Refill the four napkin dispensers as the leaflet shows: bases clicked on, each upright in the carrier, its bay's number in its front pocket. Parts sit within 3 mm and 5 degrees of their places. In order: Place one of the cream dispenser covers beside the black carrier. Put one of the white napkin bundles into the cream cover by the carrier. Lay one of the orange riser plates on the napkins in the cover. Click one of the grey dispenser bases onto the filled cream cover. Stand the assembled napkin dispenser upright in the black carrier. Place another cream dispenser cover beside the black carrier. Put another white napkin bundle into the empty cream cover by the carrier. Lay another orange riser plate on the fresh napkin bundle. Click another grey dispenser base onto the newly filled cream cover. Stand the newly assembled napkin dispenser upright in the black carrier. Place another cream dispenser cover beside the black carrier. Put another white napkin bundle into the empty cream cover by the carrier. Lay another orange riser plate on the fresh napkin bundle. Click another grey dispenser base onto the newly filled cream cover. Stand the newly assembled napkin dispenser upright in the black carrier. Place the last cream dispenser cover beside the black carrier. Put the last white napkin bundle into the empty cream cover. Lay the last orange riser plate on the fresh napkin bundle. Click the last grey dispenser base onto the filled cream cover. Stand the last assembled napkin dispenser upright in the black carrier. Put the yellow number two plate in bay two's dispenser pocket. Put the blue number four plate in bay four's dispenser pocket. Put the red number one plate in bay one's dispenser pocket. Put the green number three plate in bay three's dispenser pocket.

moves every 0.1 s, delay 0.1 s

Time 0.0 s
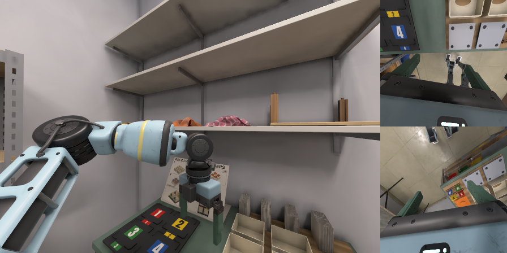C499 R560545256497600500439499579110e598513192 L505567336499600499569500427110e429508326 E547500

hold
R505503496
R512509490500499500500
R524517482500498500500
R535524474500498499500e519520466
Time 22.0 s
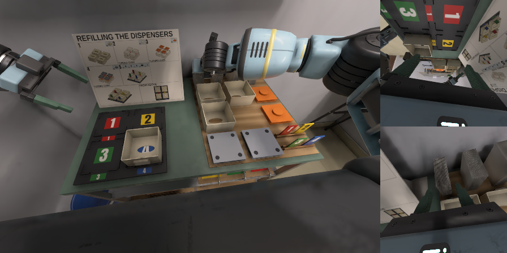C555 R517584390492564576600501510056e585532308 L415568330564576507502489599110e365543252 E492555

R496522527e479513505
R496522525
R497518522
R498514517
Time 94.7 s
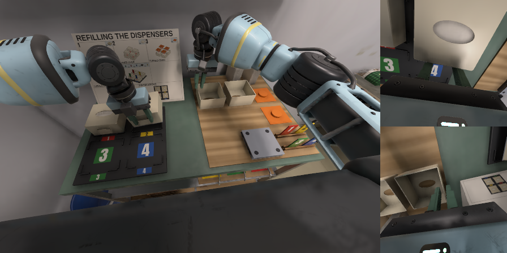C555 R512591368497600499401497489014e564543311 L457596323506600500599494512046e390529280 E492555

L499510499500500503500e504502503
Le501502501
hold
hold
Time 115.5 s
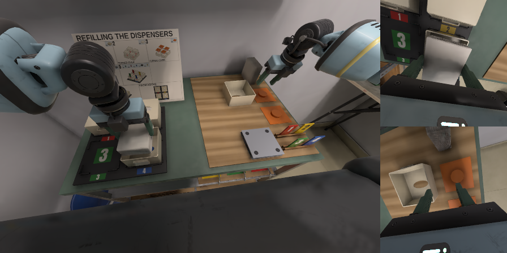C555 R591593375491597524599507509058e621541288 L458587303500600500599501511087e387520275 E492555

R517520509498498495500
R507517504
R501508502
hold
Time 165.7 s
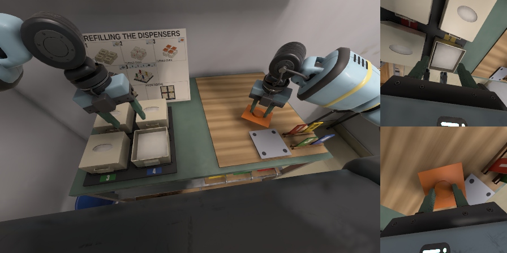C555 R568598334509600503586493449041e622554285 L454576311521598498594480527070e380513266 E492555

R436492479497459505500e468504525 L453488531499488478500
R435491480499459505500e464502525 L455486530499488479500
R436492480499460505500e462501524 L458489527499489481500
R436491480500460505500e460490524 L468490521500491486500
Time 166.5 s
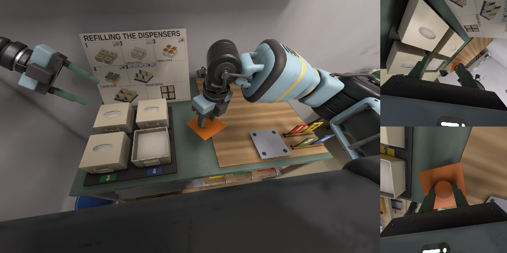C555 R512591317493600501577505563041e590552306 L424568331564577507564442550070e367528253 E492555

R436491480504460506500
R437491480505461506500
R439492480505461506500
R450501484504468505500
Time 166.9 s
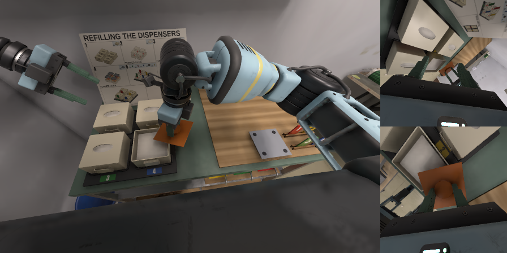C555 R484587309485599500527505596041e567551310 L424567331564577507564442551070e367528253 E492555

R463510488503477504500
R480518494502487503500
R492520498501494502500
R498513500
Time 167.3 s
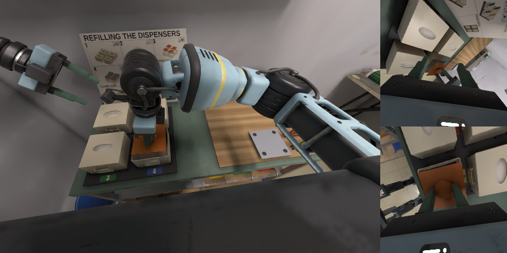C555 R467590304480598498490500600041e553552310 L424568331564577507564442551070e367528253 E492555

hold
R500500500
hold
hold
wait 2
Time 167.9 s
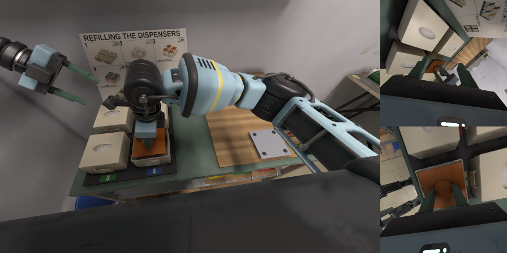C555 R467593304479598498489500599041e553554309 L424567331564577507564442551070e367528253 E492555

R501508499
R501515499
R501515499
R500509500500500500514
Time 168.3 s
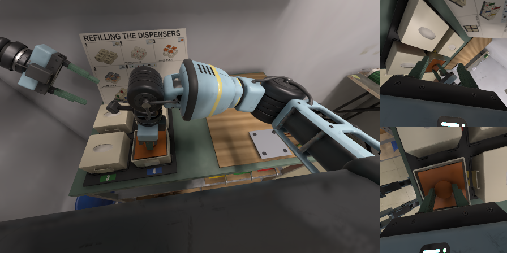C555 R467597303479598498489500599041e554556309 L424568331564577507564442551070e367528253 E492555

R500504500
hold
hold
R500498500 L502500499500500500460
R502490500500499500500 L511502497500501501460
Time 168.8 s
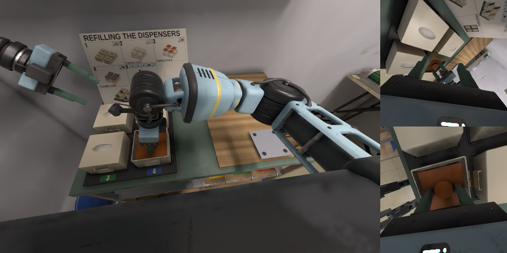C555 R467599303479598498489500599055e554557309 L424568331564577507564442551070e367528253 E492555

R505481500500497500488 L522505495501502502460
R517478501501492500500 L539508492502504502460
R531481502503486500500 L552510488503505503500e507495510
R547489503504478500500 L560511486504505503500e511491515
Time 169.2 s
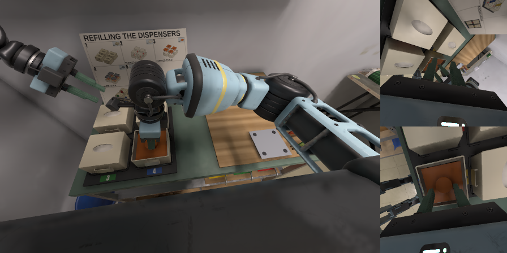C555 R470593303480598497483499599043e557554310 L434570329563578506567443548025e368528255 E492555

R558496503505473500500 L561511486504506503500
R564499503505470500500 L561513486503506503500
R565500503505470499500 L561513486503505503500e523492527
R564500504505470499500 L560512486504505503500e528487528
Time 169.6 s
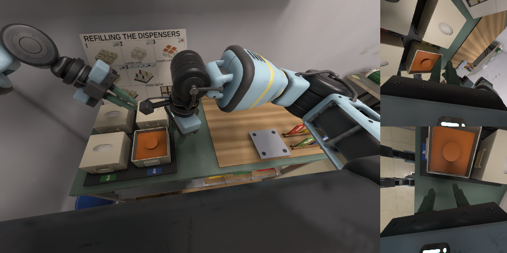C555 R493590304480598497449492585043e579553309 L459575323559581505573444539013e374525263 E492555

R565500504506469499500 L561511485504506503500e533487530
R565500503505470500500 L560511486503506503500e538489531
R564500503505470500500 L560512486503506503500e543487530
R564500504505470499500 L560512486504505502500e548486528
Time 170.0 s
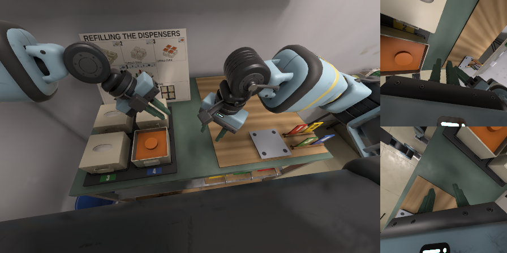C555 R521589305482598497417486554043e605552299 L485580316555583504579446530013e388519276 E492555

R563499504506470499500 L560511486504505502500e552489526
R562499503506471499500 L560513486503506503500e557492524
R557500503505473499500 L560513486503506503500e561493520
R543499503503479499500 L558511487504505503500
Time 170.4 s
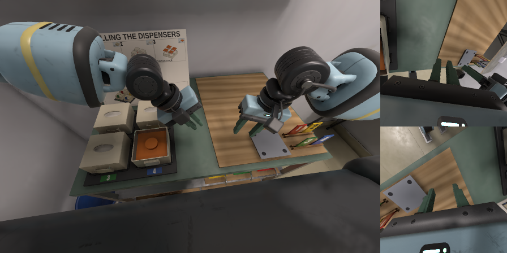C555 R548589306484599498402484512043e628549280 L511586310552585504583448520013e411515287 E492555

R528499502502486499500 L554509487504505502500
R513500501501493500500 L539507491503504502500
L525505494
L512502498
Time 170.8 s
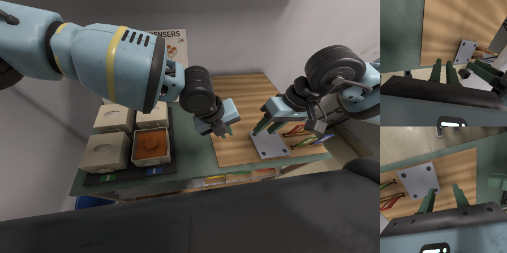C555 R561589306485599498402485489043e635547269 L532590304549587505586451511013e434514292 E492555

hold
hold
hold
B500499500
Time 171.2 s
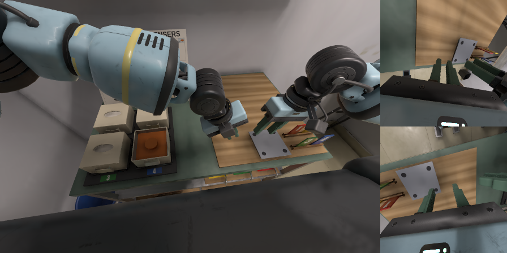C555 R562589307485599498402485489043e636547269 L536591303549587505586451511013e437514292 E492555

L500501500 B500495500
B500489500
B499482500
L502500500 B499475500
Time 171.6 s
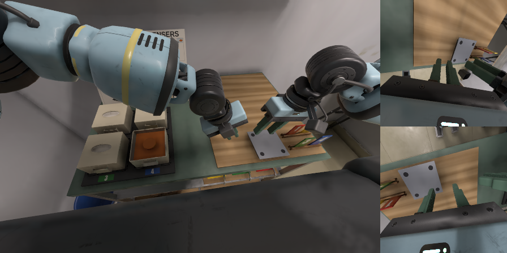C555 R562589307485599498402485489043e635547269 L536591303549587505586451511013e437514292 E492555

B499470500
B499468500
B499467501
B499470501
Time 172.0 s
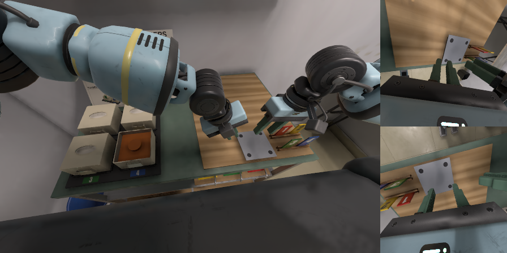C555 R562589307485599498402485489043e634547269 L536591303549587505586451511013e435514292 E492555

B499474500
B499479500
B500486500
hold
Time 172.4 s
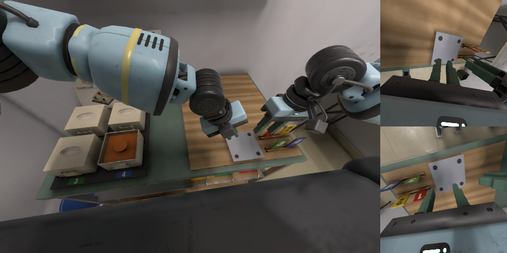C555 R561589307485599498402485489043e634547269 L536591303549587505586451511013e436514292 E492555

hold
hold
hold
hold
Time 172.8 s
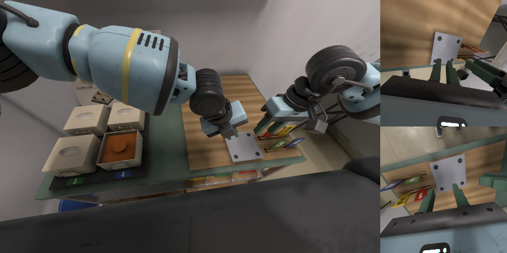C555 R562589307485599498402485489043e636547269 L536591303549587505586451511013e438514292 E492555

hold
hold
hold
hold
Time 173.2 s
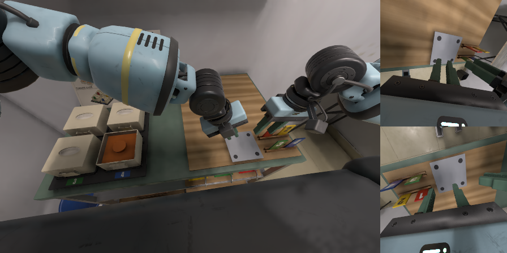C555 R562589307485599498402485489043e636547269 L536591303549587505586451511013e437514292 E492555

hold
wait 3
R501513500 L501511500
R502526500 L502523499
R502534500 L503532499
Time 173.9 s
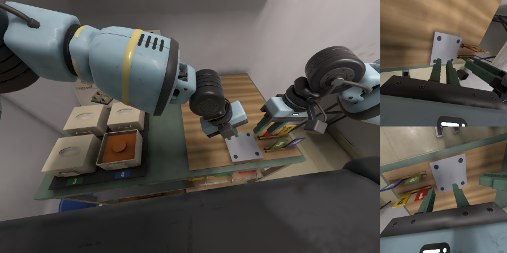C555 R562591307485599498402485489043e636548269 L536593303549587505586451511013e438515292 E492555

R502536501 L502535500e511514504
R501533501 L501533500
R500526500 L500526500501500500500
R500517500 L500517500
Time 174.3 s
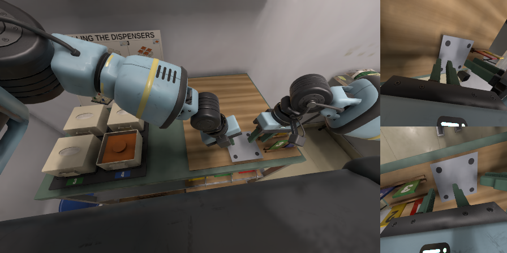C555 R563606307485599498402485489043e636552267 L537607303549587505586451511013e442522294 E492555

R499510500 L500510500
R497504499 L502505500
R495501499 L505501501
R495500499 L506500501
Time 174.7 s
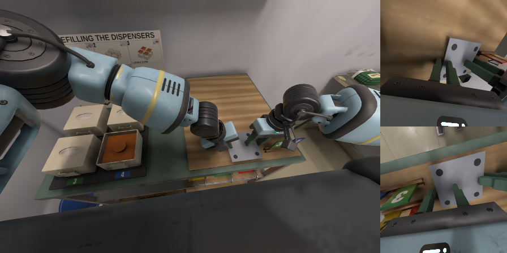C555 R562611307485599498402485489043e636554267 L537612303549587506586451510013e444525294 E492555

R495498500 L504498501
R493490499 L500489500
R488480499 L494480500
R473479498 L479478499
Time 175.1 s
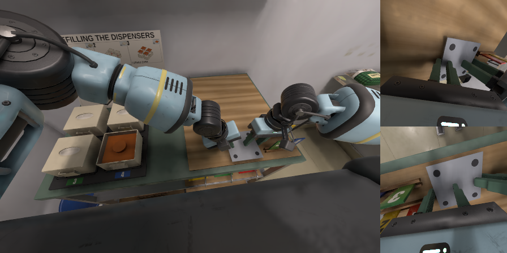C555 R560610307486599498402486490045e635554269 L538610303548587506587452511014e444524294 E492555

R457482497e475504534 L463481498e462481494
R446485497 L452484497e453481491
R442486497 L447486497e448486488
R440487496 L446487497e445492485
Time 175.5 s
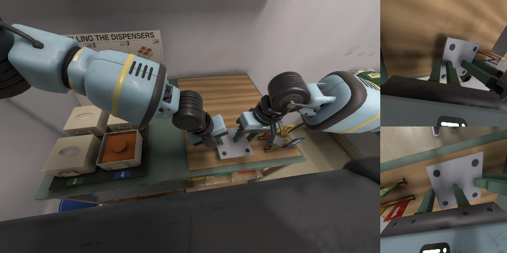C555 R546602306486599499402486490045e625555282 L523603303548588506587452511014e429517292 E492555

R441487496 L447487497e444494481
R440487497 L446487497e445498477
R440488497 L446487497500500499500e445499472
R440488496 L446488496e446502468
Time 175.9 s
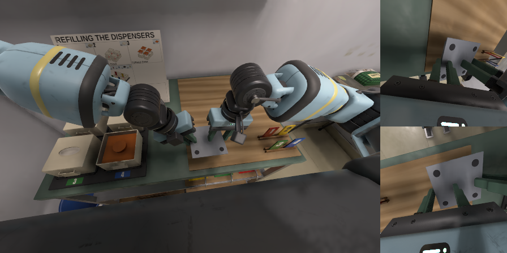C555 R521597306486599498402486490045e604557299 L499597302548587506587452511015e406514284 E492555

R440487496 L446488496e447506464
R441487496 L446488497e449510460
R441487497 L446488497e454511457
R441487496 L446487497e458511454
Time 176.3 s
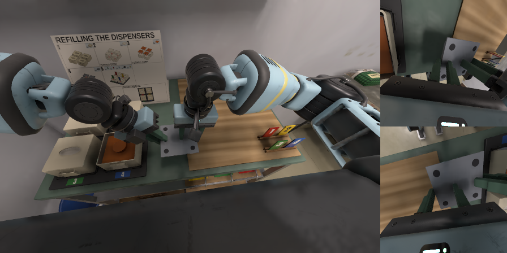C555 R497592305486599498402486489045e580555308 L475592301549587505587451511015e383516270 E492555

R441487496 L447488497e464511454
R447492496500499502500 L452493497
R454497497 L459497497
R470506498 L475506498
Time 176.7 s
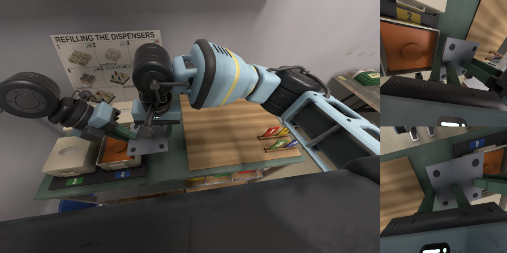C555 R474587304486599498402486489045e557551310 L453588300549587505586451511015e367521251 E492555

R484513499 L489514499
R493510500 L498511500
hold
L502500500
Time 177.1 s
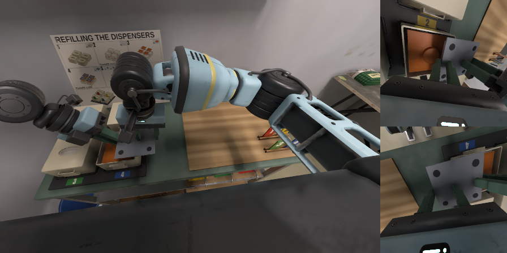C555 R466591304486599498402486489045e549552309 L445591300549587505586451511015e363525245 E492555

hold
hold
R498500500
B500501500
B500503500
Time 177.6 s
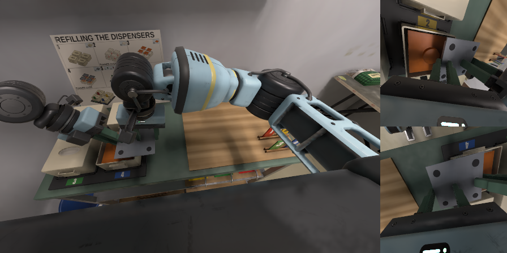C555 R466591304485599498402485489045e550552309 L445591300549587505587451511015e363525245 E492555

B500505500
B500506500
B500507500
B500508500
